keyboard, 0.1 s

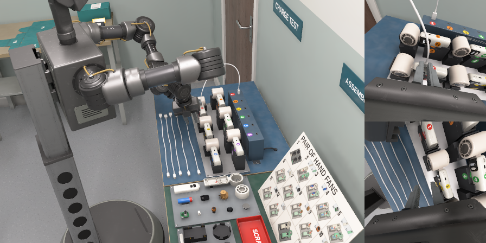R -35 1005 1407, 18 95 24, 98 -18 -1, 28. L 0 1023 1578, 83 54 11, 12 1 -99, 10. Base. Camera 1105, -4 58 81, 100 8 0

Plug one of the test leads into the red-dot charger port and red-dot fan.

L> f3 x10
